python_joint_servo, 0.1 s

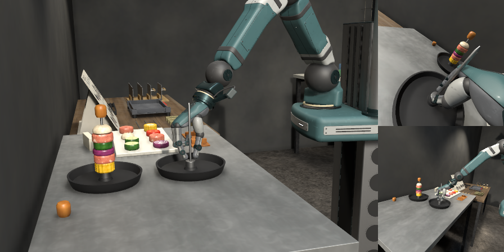R joints -37 30 107 4 23, 525 379 896, -8 23 -97, 95 32 0, 4, tips 15 33 125, 16 60 126, 6 43 74. Torso joints 569. Base. Camera 536 1433 1200, -1 -98 -21, -100 2 -3
arm.servo_j([-0.639, 0.520, 1.871, 0.064, 0.393])
arm.gripper.move(0.004)
arm.move_thumb(0.015, 0.033, 0.125)
arm.move_index(0.016, 0.060, 0.126)
arm.move_middle(0.006, 0.043, 0.074)
torso.move(0.569)
base.move(0.000, 0.000, 0.000)

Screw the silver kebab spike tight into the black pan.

arm.servo_j([-0.639, 0.524, 1.871, 0.060, 0.393])
arm.move_index(0.016, 0.060, 0.125)
